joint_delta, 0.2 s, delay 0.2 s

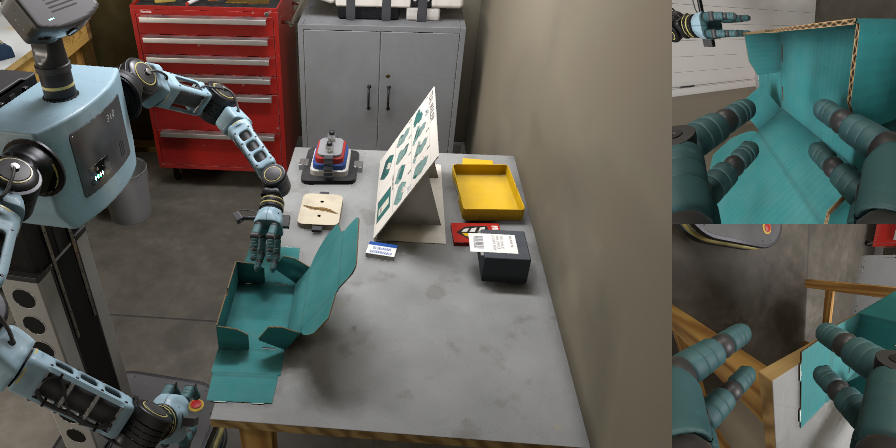R joints 60 74 -100 81 140 -62 -118, 374 -330 828, -9 70 -71, -7 71 70, 45, tips 19 -31 131, 19 31 131, -19 31 131, -19 -31 131. L joints 35 56 -68 102 126 -37 -85, 417 67 893, 9 -89 -45, -4 44 -90, 40, tips 19 28 131, 19 -28 131, -19 -28 131, -19 28 131. Torso joints 747. Base. Camera 824 -1050 1826, -17 80 -58, 98 20 -1

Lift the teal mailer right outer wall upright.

R415370524295596428369501t500500500i500500500m500500500r500500500 L494497503495505501492506t500506501i500500500m500500500r500501500 B500500500
